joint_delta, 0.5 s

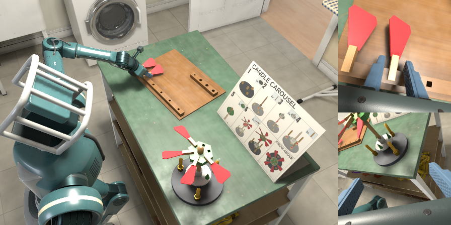R joints -29 53 67 127 -63 84 -12, 318 -363 215, 57 65 -50, 58 -75 -31, 110. L joints 60 97 -75 111 -123 47 53, 444 531 47, 58 23 -78, 37 -93 1, 32. Torso joints 340. Base. Camera 224 -644 1180, 17 61 -77, 96 -27 0

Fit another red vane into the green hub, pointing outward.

L500500501500502503498468
